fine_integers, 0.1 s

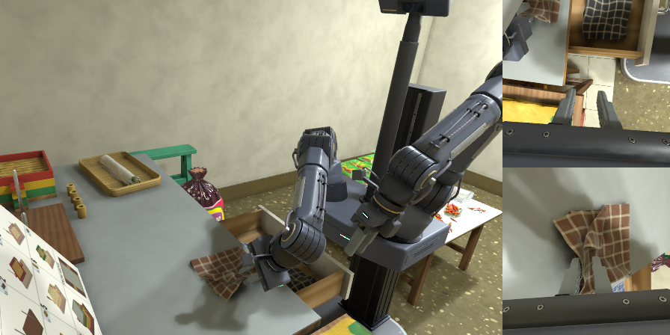R 564 71 816, 11 -62 -78, -8 -78 62, 16. L 386 232 931, 17 -26 -95, -98 0 -17, 30. Base. Camera 997 604 1390, -57 -72 -39, -80 59 7
56405,7150,81643,24653,-500,1673,1621,38616,23222,93066,21261,-21722,4761,2980,0,0,0

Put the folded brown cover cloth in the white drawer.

56289,8499,83291,26030,-427,1792,1621,38607,23208,93076,21264,-21726,4761,2980,1,-7,2
